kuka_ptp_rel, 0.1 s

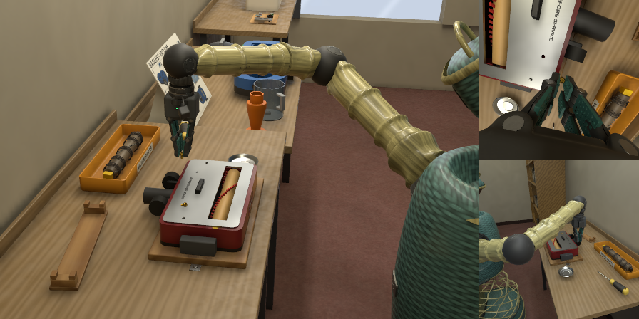R joints 122 55 75 99 110 98 -45, 723 -326 84, 0 1 -100, 100 -2 0, 10. Torso joints 402. Camera 432 1051 744, 9 -89 -44, -99 -11 2

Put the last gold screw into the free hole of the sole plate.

PTP_REL {A1 0.38, A2 0.50, A3 0.00, A4 2.25, A5 0.39, A6 -0.33, A7 1.72}
GRIP(9.1)
